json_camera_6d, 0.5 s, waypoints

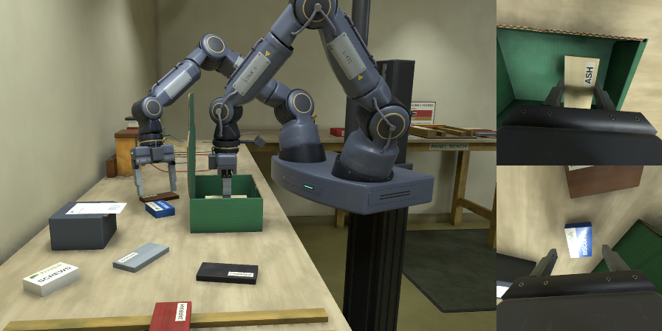R -255 66 1077, 13 99 -1, 83 -10 54, 85. L -57 83 999, -1 98 20, 9 20 -97, 54. Base. Camera 351, 1 -98 -20
{"right": {"position": [-0.255, 0.066, 1.077], "rotation": [-0.538, 0.075, 0.840, 0.833, -0.102, 0.543], "gripper": 0.085}, "left": {"position": [-0.057, 0.083, 0.999], "rotation": [0.996, -0.007, 0.090, 0.090, 0.204, -0.975], "gripper": 0.054}, "base": [0.000, 0.000, 0.000]}

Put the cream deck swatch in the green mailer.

{"right": {"position": [-0.248, 0.113, 1.077], "rotation": [-0.537, 0.076, 0.840, 0.834, -0.104, 0.542], "gripper": 0.052}, "left": {"position": [-0.056, 0.130, 1.009], "rotation": [0.996, -0.007, 0.090, 0.090, 0.195, -0.977], "gripper": 0.071}, "base": [0.000, 0.000, 0.000]}
